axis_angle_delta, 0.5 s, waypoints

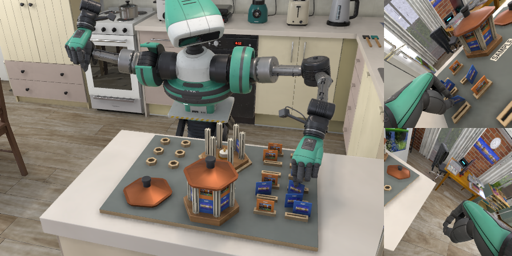R 399 -325 287, 0 0 -100, 99 -12 0, 0, tips 13 40 123, 18 51 125, 6 44 68, -10 41 60, -22 40 55. L 624 450 65, 10 -2 -100, -96 24 -10, 0, tips 15 -37 125, 17 -50 125, 6 -44 70, -10 -40 62, -21 -39 56. Base. Camera 1543 412 718, -85 -25 -47, -27 96 -3

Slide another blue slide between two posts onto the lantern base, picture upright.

right position: 0.0 0.0 -0.1; thumb: 0.2 0.3 -0.1; index: 0.0 -0.2 0.0; middle: 0.0 0.0 -0.1; ring: 0.0 0.0 0.0; little: 0.0 0.0 0.0
left position: -5.2 -3.5 6.0; rotation: 0.13 0.26 0.96 0.5; thumb: 0.1 -0.8 -0.3; index: 0.0 0.3 -0.1; middle: 0.0 0.0 -0.4; ring: 0.0 0.0 -0.3; little: 0.0 -0.1 -0.2
base: 0.0 0.1 0.0
